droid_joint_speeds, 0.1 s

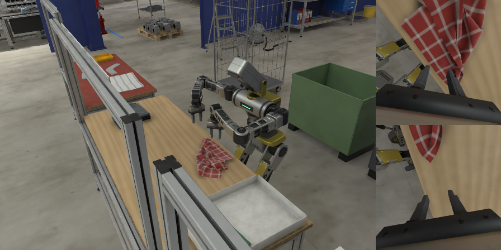R joints 83 88 -75 137 -85 95 -35, 285 -316 911, 1 0 -100, 99 -10 1, 47. L joints 86 1 -83 104 -93 98 -37, 304 -76 901, 0 0 -100, 64 -77 1, 42. Torso joints 337. Base. Camera 1315 1221 1977, -45 -73 -51, -83 55 -6

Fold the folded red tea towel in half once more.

[-0.04, -0.32, 0.01, 0.13, -0.03, 0.01, 0.44, 0.57, -0.03, 0.39, 0.05, 0.36, 0.04, 0.02, 0.73, 0.62, 0.000, 0.000, 0.000, 0.00]
